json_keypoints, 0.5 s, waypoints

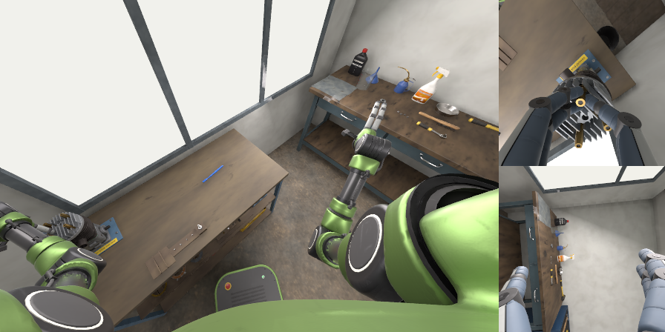R 548 -611 537, 77 -64 0, 0 0 100, 126, tips 0 -87 139, 12 86 140, -12 85 140. L 458 754 272, -3 -4 -100, 30 95 -5, 0, tips 0 12 145, 12 -7 146, -12 -4 145. Base. Camera 105 -11 1029, 56 -13 -82, -22 -98 0
{"right": {"points": [455.8, -534.2, 536.3, 547.9, -611.4, 463.5, 547.9, -610.9, 609.6], "thumb": [0.0, -86.9, 138.9], "index": [11.5, 85.6, 139.6], "middle": [-11.5, 85.4, 139.9]}, "left": {"points": [462.1, 759.6, 391.5, 461.5, 764.0, 271.1, 455.4, 745.0, 272.1], "thumb": [0.0, 11.6, 145.2], "index": [11.5, -6.6, 146.2], "middle": [-11.5, -4.5, 145.5]}, "base": [0.0, 0.0, 0.000]}

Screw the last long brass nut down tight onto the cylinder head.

{"right": {"points": [455.4, -535.1, 536.2, 547.5, -612.1, 463.4, 547.5, -612.1, 609.0], "thumb": [0.0, -86.8, 139.0], "index": [11.5, 86.6, 138.8], "middle": [-11.5, 85.5, 139.3]}, "left": {"points": [461.3, 758.1, 395.1, 462.0, 764.2, 274.8, 455.9, 745.2, 275.5], "thumb": [0.0, 5.1, 142.7], "index": [11.5, -2.1, 144.2], "middle": [-11.5, -2.5, 145.0]}}
